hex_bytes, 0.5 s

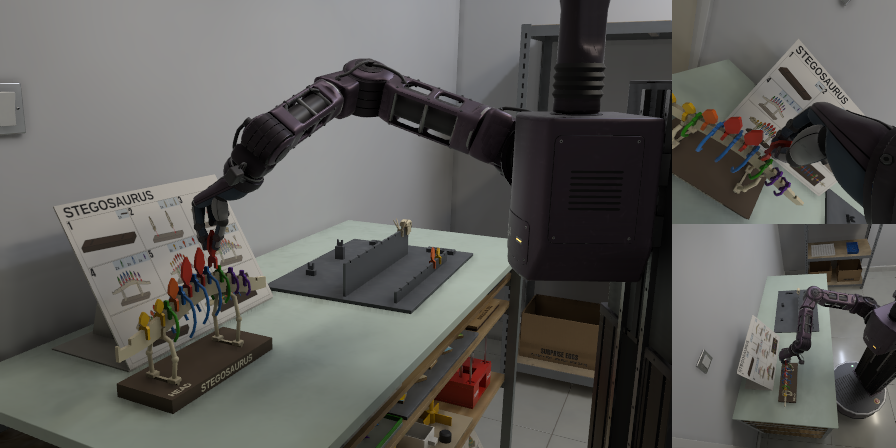R -203 263 1021, -3 100 2, -89 -4 45, 0, tips 13 32 105, 20 45 106, 5 45 106, -9 36 47, -18 35 43. Base. Camera 474, 0 22 98, 100 0 0

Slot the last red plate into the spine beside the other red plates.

8098048728017D781BFFF800800800800800800800800800800800800800800800800800800
